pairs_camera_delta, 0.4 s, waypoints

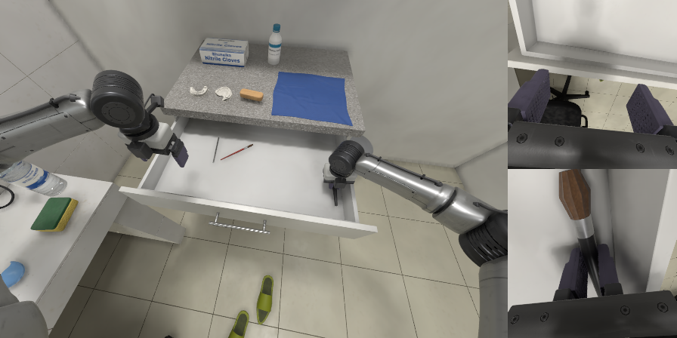R 305 55 639, 20 52 83, 97 3 -26, 17. L -237 -34 448, 0 51 86, 98 15 -9, 94. Camera 603, 0 -51 -86

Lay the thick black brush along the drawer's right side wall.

R: position x=+2 y=+3 z=+4 grip=+11 | L: position x=+0 y=+0 z=+0
